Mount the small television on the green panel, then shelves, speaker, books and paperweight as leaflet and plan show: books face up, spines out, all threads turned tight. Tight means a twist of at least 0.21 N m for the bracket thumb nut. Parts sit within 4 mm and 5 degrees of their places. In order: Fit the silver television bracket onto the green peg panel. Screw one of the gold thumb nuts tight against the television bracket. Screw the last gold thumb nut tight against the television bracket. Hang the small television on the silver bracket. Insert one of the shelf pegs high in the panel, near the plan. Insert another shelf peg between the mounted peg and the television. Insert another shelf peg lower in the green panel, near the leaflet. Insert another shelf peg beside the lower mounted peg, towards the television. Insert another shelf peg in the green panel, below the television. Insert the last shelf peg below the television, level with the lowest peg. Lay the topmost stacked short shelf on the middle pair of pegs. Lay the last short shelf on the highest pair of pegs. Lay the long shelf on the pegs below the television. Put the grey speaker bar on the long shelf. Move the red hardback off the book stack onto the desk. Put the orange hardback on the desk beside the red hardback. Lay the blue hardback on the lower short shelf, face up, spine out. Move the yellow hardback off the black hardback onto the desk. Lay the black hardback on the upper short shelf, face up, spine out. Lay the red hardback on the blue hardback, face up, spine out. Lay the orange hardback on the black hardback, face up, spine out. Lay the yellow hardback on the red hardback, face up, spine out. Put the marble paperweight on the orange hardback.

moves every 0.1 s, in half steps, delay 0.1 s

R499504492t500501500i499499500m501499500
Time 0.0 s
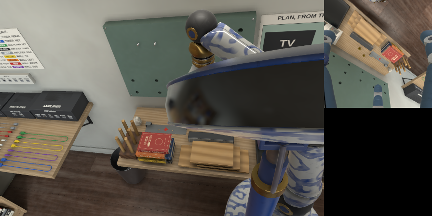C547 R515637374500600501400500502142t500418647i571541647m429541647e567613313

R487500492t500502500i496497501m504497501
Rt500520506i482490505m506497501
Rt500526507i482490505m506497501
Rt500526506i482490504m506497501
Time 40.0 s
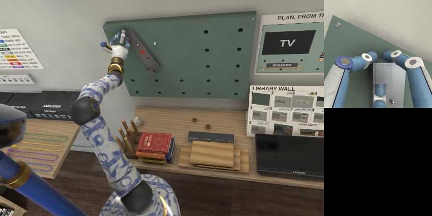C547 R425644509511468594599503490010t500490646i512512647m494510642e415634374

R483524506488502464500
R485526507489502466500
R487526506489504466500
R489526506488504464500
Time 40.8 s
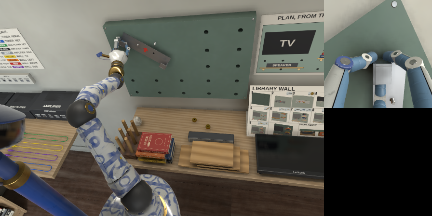C547 R419655511501481598586450489009t500490646i512511647m495510642e411636374

R500528506490502470500t500496502i496486498e484514503
R502518506494502483500t500495503i497484498e488512502
R500510506498502494500i495489497
Rt500498502i498500499m512492492
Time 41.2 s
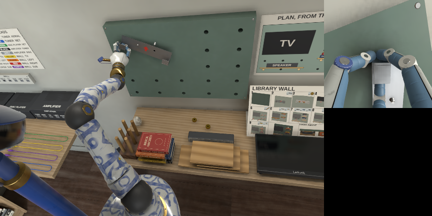C547 R419659511499485599576436491006t500487647i510497646m495507642e408638374

Rt500499501i499507501
Rt500501500i501508501
Rt500501499i501508501
Rt500501498i501511500
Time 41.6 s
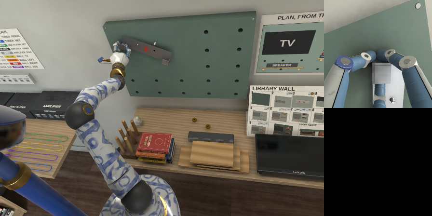C547 R419660511499485599576436491005t500488647i510502647m495508642e409638374

R501502502500500500500t500502498i500512499
Ri498512498
Rt500504498i495508497
Rt500504499i489503497
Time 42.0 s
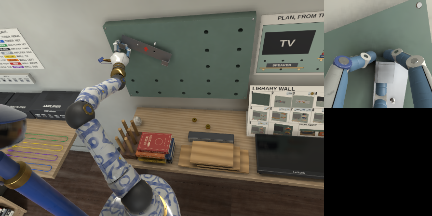C547 R419660511498485599576435492011t500488646i516511647m499509640e409638374

R498500501t500504500i485500497
R498500501t500499501
R497502503499502503500t500498502
R495504504t500497502i487501496
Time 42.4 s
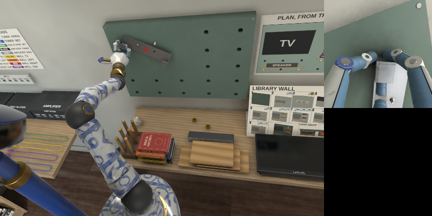C547 R419660511499485599576435491009t500489646i515510648m499509641e409638374

Rt500496502
Rt500495502
Rt500494502
Rt500493501i488502496
R497504503496502501500
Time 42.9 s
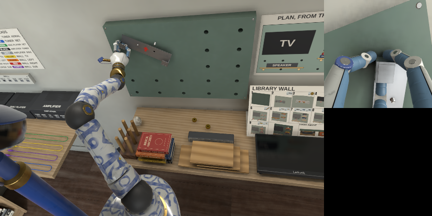C547 R419660511499486599576436491010t500488647i514510648m498509641e409638374

R499504503494502502500
R499502503493504504500t500504500
R499500503494506506500t500509499
R499500504497506503500t500513498
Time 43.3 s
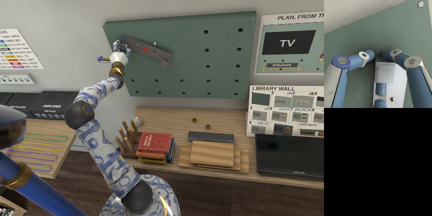C547 R419660511501489599577436493011t500486647i514510648m498509641e409637374

R501504504497506499500t500511497
R502508506496506495500
R504510505496506493500t500507496
R504512505495506491500
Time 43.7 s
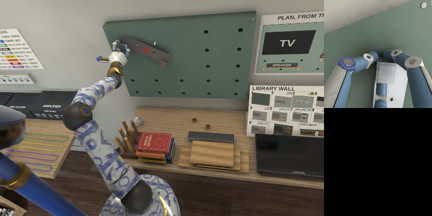C547 R418660511503491600575434492009t500491647i514511649m498511641e408637373

R502512506497504492500t500495499
R503510508498502494500t500493499
Rt500491498
R502508506t500496500m508491493
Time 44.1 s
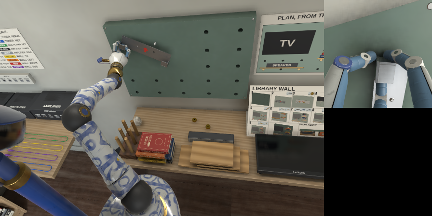C547 R419661511504492600571430492012t500486646i515511648m499509641e406638373

Rt500502501
Rt500505501
R502506506496502499500
R502510506494500496500
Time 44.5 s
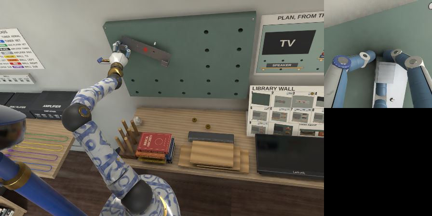C547 R419662511504492600570429492011t500487646i515511648m499509640e406639373

R502514506493498492500
R504516505494500487500i487501496
R504518505496500487500
R504518505496500487500
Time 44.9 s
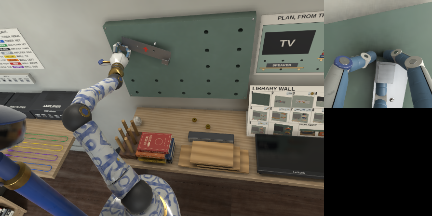C547 R419664511502495600564424494010t500488646i515511648m499509641e406638373

R504516505494500487500
R506516504494500487500
R506516504496500487500
R506516504496502487500
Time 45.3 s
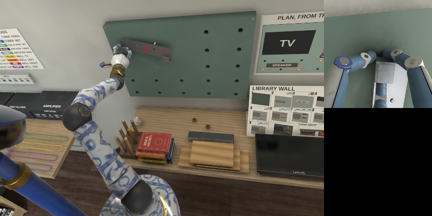C547 R420666511501497600556417497010t500488646i514511648m498509641e406639373

R506516504494502487500
R506516504494502487500
R506516504496500487500
R508516504496500487500
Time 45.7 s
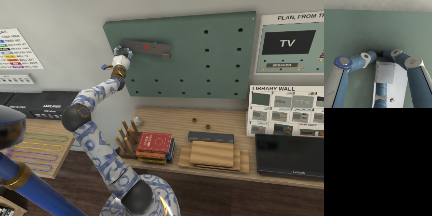C547 R420669510501499600547412499010t500488646i514511648m498509641e405639373

R506512504
R504508505497502497500
hold
hold
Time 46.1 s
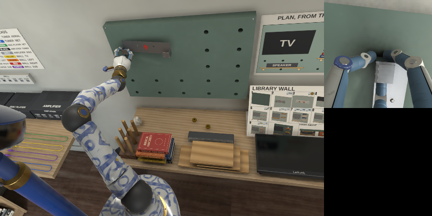C547 R421670510501500600542409500010t500488646i514511648m498509641e405640374

R504506505499498503500
R502504506499496504500
R502502506500494506500
R502502506499492504500
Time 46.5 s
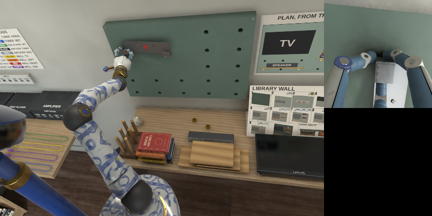C547 R421670510499500600543410501010t500488646i514510648m498509641e406639374

R502500506499490504500
R501500504499490504500
R501502504499492503500
R501504504497492499500e508500506
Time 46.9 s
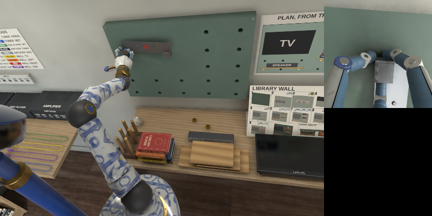C547 R421669510492500600545411503010t500488646i514510648m498509640e411637375

R501506504499492496500
R501506504499494496500
R504506505497496499500
R504506505497496499500
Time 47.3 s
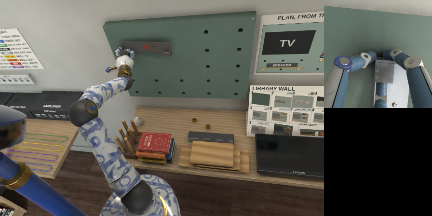C547 R421670510488500599543410506010t500488646i515510649m499510640e412637376

R501508504499494496500
R501508504499494496500
R502506506
R502506506497496499500
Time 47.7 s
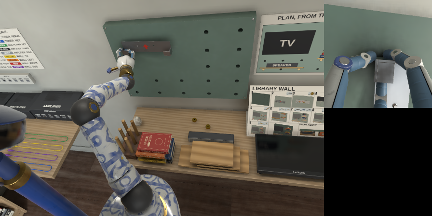C547 R422670510485501599540409507011t500488646i515510649m499510640e414637376

hold
R500502506499496503500
R499502504499496504500
R500500506499496504500
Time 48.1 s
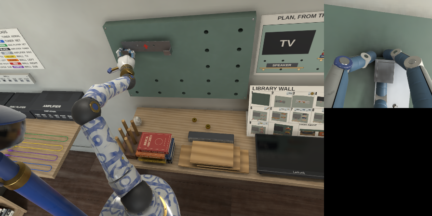C547 R422670510483501599540409508011t500488646i515510649m499510640e415636377

R500500506499498504500
R500500506500498506500
hold
R500502506t500501501
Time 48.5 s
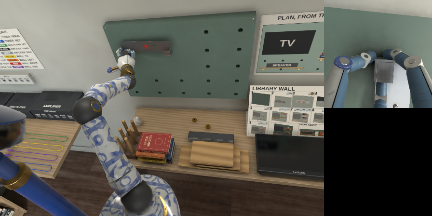C547 R421670510482500598542410508010t500488646i515509649m499509640e416636377

hold
Rt500502501
Rt500502500
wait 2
R499502504501498502500
R499500504
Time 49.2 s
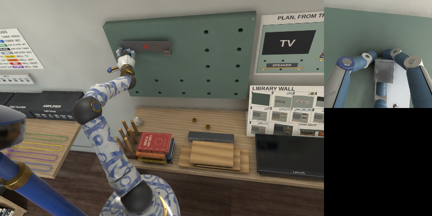C547 R421670510482500598542410508010t500489648i515509649m499509640e416636377

R499500503499498504500
R498500501499496504500
hold
R500502500499496503500
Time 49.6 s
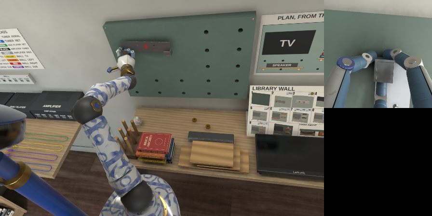C547 R421670510481500598544410508010t500489648i515510649m499510640e416636377

hold
R500502500501496502500
R500502500
hold
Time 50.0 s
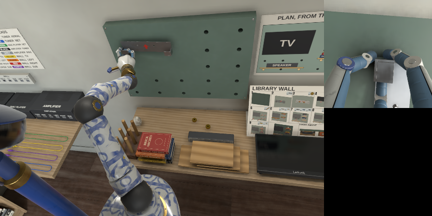C547 R421669510479499598544411509010t500489648i515510649m499510640e417635377

hold
R500502500498496501500
hold
R502504499500494500500
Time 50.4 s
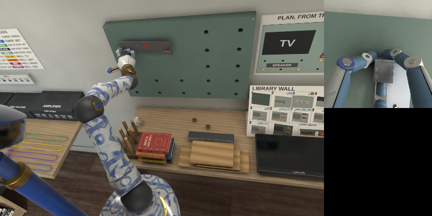C547 R421669510477500597544411510010t500489648i515510649m499510640e418635377

R502504499500494500500
R500504500498494501500
R500502500498494501500
R500502500499494503500
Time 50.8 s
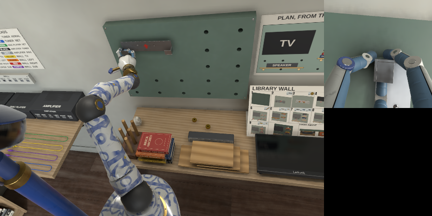C547 R421670509474500597543410511010t500489648i515510649m499510640e419635377

R500500500499494504500
R500500500499494504500
R500502500501494502500
hold
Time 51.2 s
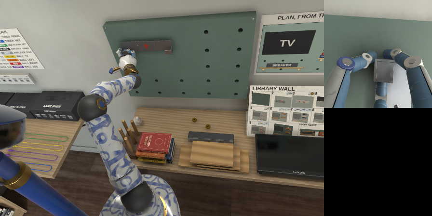C547 R421669509471499596544411513010t500489648i515509649m499510640e420635378

R500502500500496500500
R500502500
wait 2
R500500500
hold
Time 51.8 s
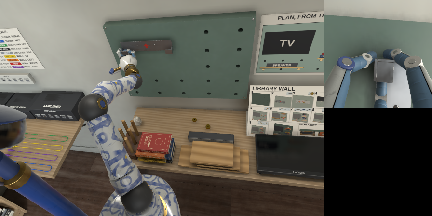C547 R421669509469499595543411513010t500489648i515510649m499510640e421635378

R501498504
R500498506
R501498508
R503498508
R503498508t500500499
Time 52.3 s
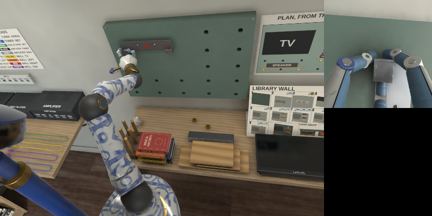C547 R421669510469499595543411513010t500489648i515509649m499509640e421635379

R503498508t500499497
R503500508t500500496
R503500509t500501496
Rt500502497m507493494
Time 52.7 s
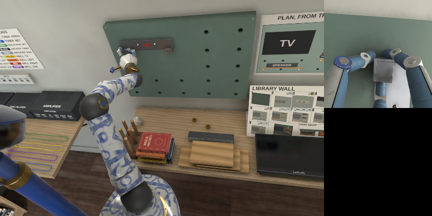C547 R421669511469499595543411513010t500487646i515508649m499508640e421636380

Rt500503499
Rt500504502m507494494
hold
Rt500492500i507505500m499500500
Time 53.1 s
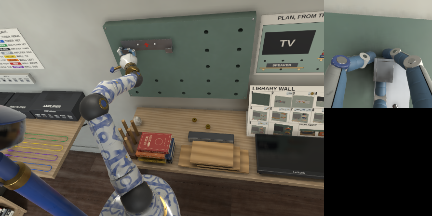C547 R421669511470499595543411513009t500488645i516508649m499508639e421636380

Rt500492497i509505500
Rt500492497i508505499m499500500
Rt500490498i508506499
Rt500485501i512507501
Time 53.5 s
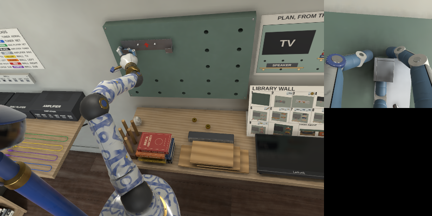C547 R422669511470499595543411513019t500481644i523512649m501507638e422636380

Rt500485501i514508501
Rt500490501i510505501
hold
Ri501501501
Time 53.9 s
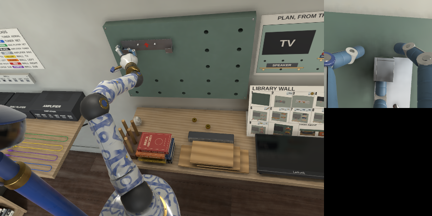C547 R422669511469499595544411513039t500465645i536520649m501507638e422636380

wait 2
R504498499498502501500
R510494492498506501500
R521490487500510500500
R530492482500514500500t500499501i501500499
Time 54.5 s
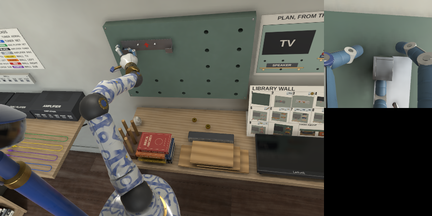C547 R423669510471500596544411513041t500464645i537521650m500507639e422635379

R530496477500518500500t500498501i501501498
R528498470500520500500t500498501i502501497
R516500453500520500500e475480456
R503502438500520500500t500499501
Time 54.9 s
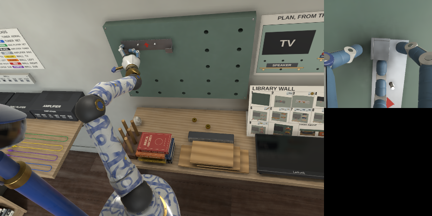C547 R429668505483500599545411507043t500462646i537521648m499508639e420631373

R495504441500516500500i501501499
R495502453500512500500
R498502475
hold
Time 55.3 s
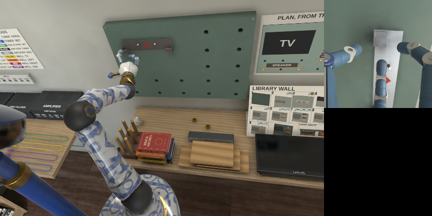C547 R430668493495500600546411502045t500461647i539522647m499508639e416627363

hold
hold
R495490478t500503500i498499500m480506507
R491484459t500505500i493496500m476507508
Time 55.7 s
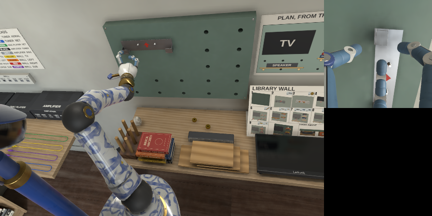C547 R430668492496500600546411502045t500461647i539522647m499508639e416626362

R491496453t500505500i490494500m479506506
R492512465t500505500i490494500
R496512482t500505500i494497500
Rt500504500i496498500
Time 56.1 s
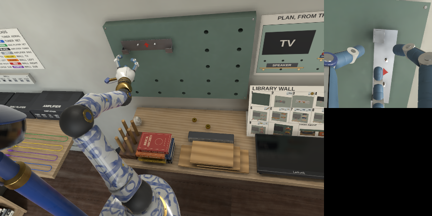C547 R428668484496500600546411502048t500467647i531517647m476514646e419622355

Rt500502499i497499499m502498499
R500500500t500508497i490494496m510494496
Rt500501500i499499500m501499500
R500508500t500505499i494497498m505497498e489512499
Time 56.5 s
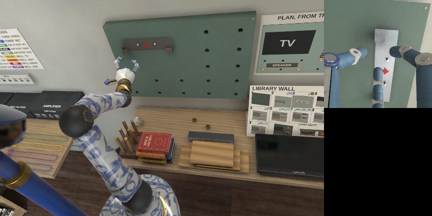C547 R427668483496500600546411502039t500472646i525514645m478513645e419622354

R500526500t500497502i503502502m494504502e491530499
R498542501e496542499
R502550499m495503502e497546503
R502550499e496546506
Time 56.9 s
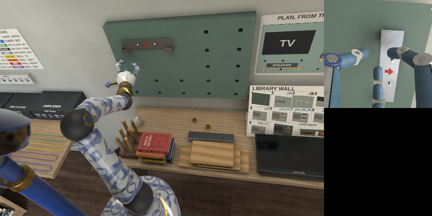C547 R427674483496500600546411502038t500473646i524514646m477513646e417628354

R500546500t500499500e499542503
R500540500e500540500
R500530500e504536494
R498516501e506524492
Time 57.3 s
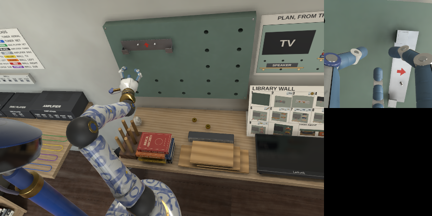C547 R428684483496500600546411502042t500471647i525515646m475514647e417637355

Re503510495
hold
R502500499500502500500
hold
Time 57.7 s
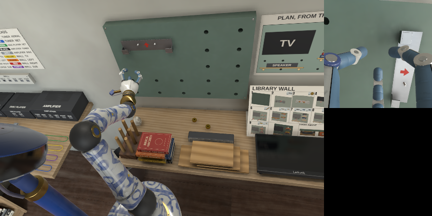C547 R427686483496500600546411502042t500471647i525515646m475514647e417640354

R500500500499500498500
R503504495492500488500
R506510487483498474500
R519522481474496460500
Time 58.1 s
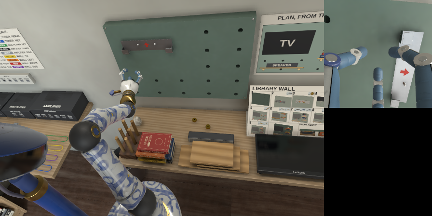C547 R428686483496502600542409503042t500471647i525515646m475514647e418640353

R533536479467494450500
R546554480461490446500
R559570482461488446500
R569578486465484451500
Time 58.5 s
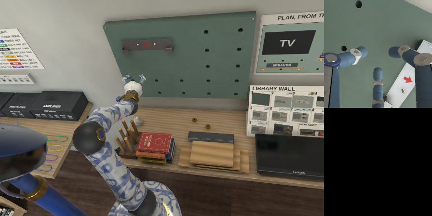C547 R434695478496526596508404526042t500471647i525515646m475514647e425636349

R568578488467482456500
R571578491468482462500
R570580494470482466500
R568584494470480468500e514520556
